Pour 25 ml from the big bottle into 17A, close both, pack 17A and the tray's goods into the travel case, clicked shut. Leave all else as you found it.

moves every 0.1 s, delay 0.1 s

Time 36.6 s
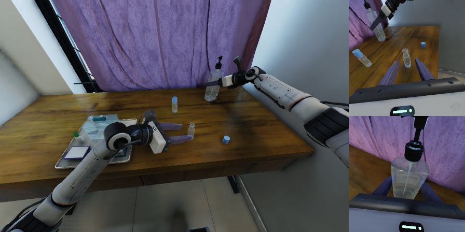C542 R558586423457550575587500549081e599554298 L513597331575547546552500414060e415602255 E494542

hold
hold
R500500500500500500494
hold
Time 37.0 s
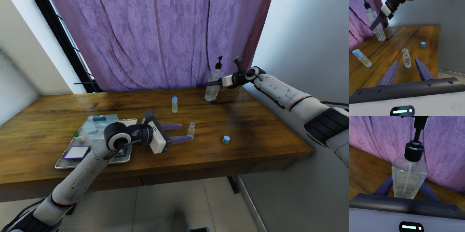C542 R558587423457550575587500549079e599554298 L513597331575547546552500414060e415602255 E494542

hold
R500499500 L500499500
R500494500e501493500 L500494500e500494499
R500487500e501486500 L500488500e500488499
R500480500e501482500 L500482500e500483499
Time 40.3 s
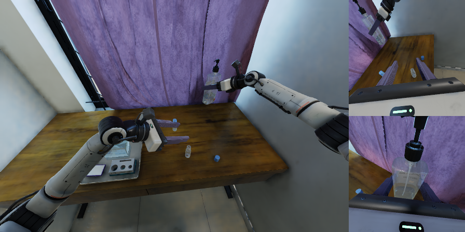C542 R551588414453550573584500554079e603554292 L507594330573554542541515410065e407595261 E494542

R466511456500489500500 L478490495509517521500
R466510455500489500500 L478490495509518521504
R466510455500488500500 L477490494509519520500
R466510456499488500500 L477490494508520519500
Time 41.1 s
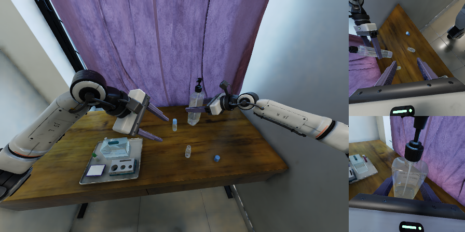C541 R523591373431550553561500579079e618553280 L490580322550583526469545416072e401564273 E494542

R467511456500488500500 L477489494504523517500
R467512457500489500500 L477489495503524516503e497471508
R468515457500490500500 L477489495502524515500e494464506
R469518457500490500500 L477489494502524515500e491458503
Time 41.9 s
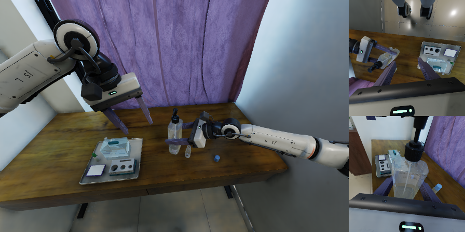C542 R490613335418550528532500595079e610568280 L465575321515599506404516476078e394533283 E494542

R480523471500493500500e489515501 L490492496498523511500e508467501
R486520479500495500500 L503495498497521508500e514472504
R493516489 L518500501498519505500e522479509
R497512496 L531505503499516502500e527489513
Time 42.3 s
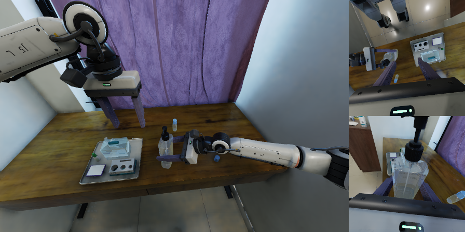C541 R486617321415550519521499598079e610567280 L465566316502600500400502505078e401517279 E494542

R500508500 L539508504500514500500e531499516
R501505500 L542508505501514500500
L539507504501512500500
L533506503500510500500
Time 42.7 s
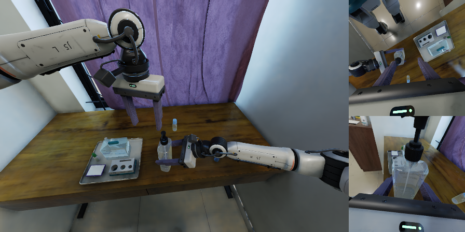C541 R485621320415550518521499598079e609569279 L481569318500600499404500528078e415515285 E494542

L523505502500507499500
R500500500 L514503502500504499500
L506501501
L501500500501501500500
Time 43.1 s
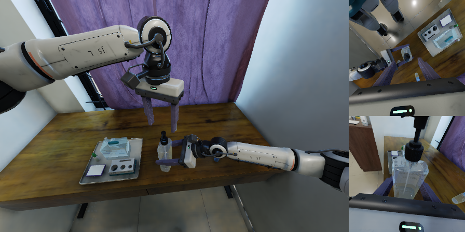C542 R482626323416550520523500597079e605575280 L489577322500600499409500541078e421522293 E494542

hold
hold
hold
hold
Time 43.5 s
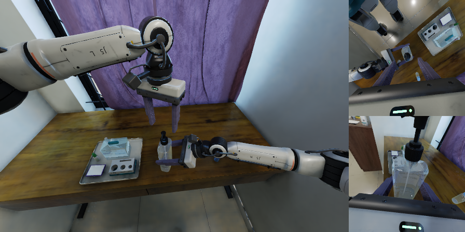C541 R485621320415550518521500598079e609569279 L492571319500600500408500540078e424516289 E494542

hold
L500502500
L500506500
L500513500
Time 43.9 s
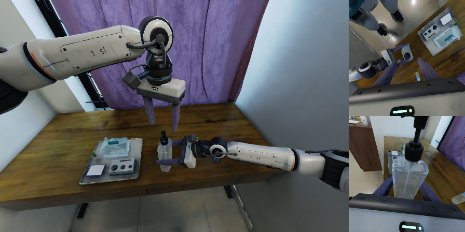C541 R485621320415550518521500598079e609569279 L492572319500600500408500540078e424516289 E494542

L500518500
L499522500
L499524500
L499525499
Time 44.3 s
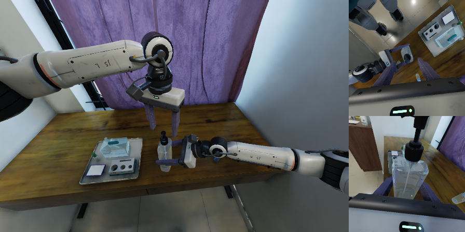C541 R485621320415550518521500598079e609569279 L492580319500600500408500540078e423521289 E494542

L499525500
L500523500
L500519500
L500513499
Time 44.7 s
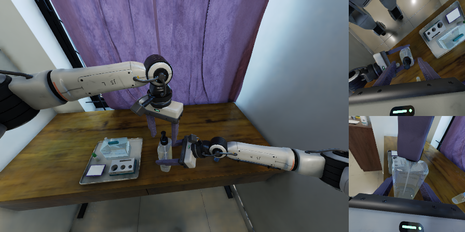C541 R485621320415550518521500598079e609569279 L492591319500600500408500540078e422526290 E494542

L499508500
L500504500
hold
hold
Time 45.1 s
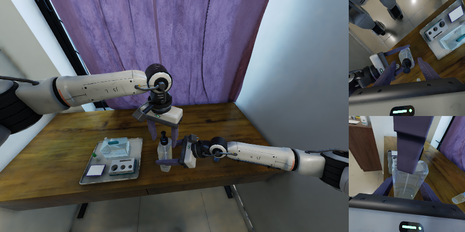C541 R485621320415550518521500598079e609569279 L491594319500600500408500540078e422528290 E494542

L500500500500500500460
L500500500500500500460
L500500500500500500460
L500500500500500500460
L500500500500500500460
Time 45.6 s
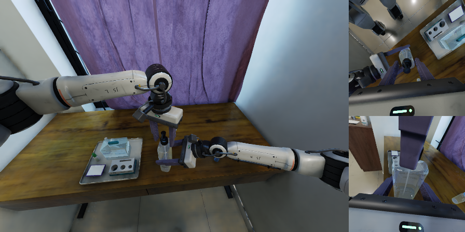C541 R485621320415550518521500598079e609569279 L491594319500600500408500540038e422528290 E494542

L500500500500500500462
hold
hold
hold
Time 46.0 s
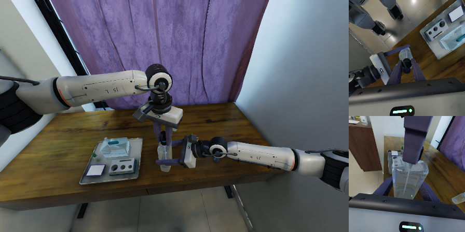C541 R485621320415550518521500598079e609569279 L491594319500600500408500540031e422528290 E494542

hold
L500500500500489500500
L500500500500476500500
L500499500500462500500
L500499500500451500500
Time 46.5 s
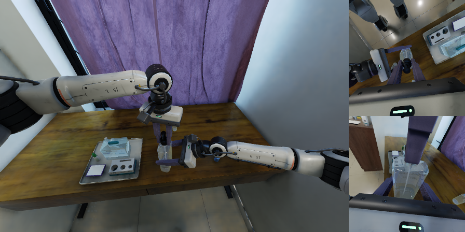C542 R482626323415550519522500598079e605574281 L488600322500600499402500519031e419533294 E494542

L500500500500448500500e498496499
L500500500500448500500
L500499500500448500500
L500499500500448500500
